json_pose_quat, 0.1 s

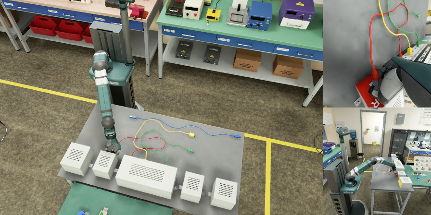R 721 319 894, 61 -36 -71, -6 87 -49, 2, tips 21 35 106, 18 58 108, 6 45 63. Base. Camera 1360 837 2369, -59 -17 -79, -28 96 0
{"arm": {"position": [0.721, 0.319, 0.894], "rotation": [0.303, -0.109, 0.919, -0.229], "gripper": 0.002, "thumb": [0.021, 0.035, 0.106], "index": [0.018, 0.058, 0.108], "middle": [0.006, 0.045, 0.063]}, "base": [0.000, 0.000, 0.000]}

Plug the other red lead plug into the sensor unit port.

{"arm": {"position": [0.725, 0.319, 0.896], "rotation": [0.302, -0.106, 0.919, -0.231], "gripper": 0.000, "thumb": [0.019, 0.050, 0.097], "index": [0.022, 0.041, 0.098]}}
